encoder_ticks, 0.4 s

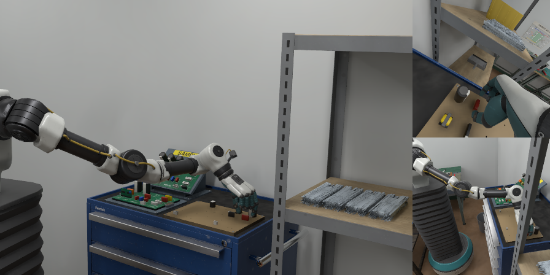R joints 48 36 36 -14 -74 85, 488 -693 32, 16 -7 -99, -25 -97 3, 24, tips 15 20 124, 15 74 125, 6 44 74, -9 40 65, -21 39 59. Torso joints 452. Base. Camera -1160 -1129 590, 93 33 -18, 34 -94 3
2589,2453,2463,1888,1210,3019,24,15,20,124,15,74,125,6,44,74,-9,40,65,-21,39,59,452,0,0,2048

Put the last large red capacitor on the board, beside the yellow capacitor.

2593,2450,2447,1883,1220,3024,20,15,25,124,15,70,125,6,44,73,-10,41,65,-21,38,59,452,0,0,2048
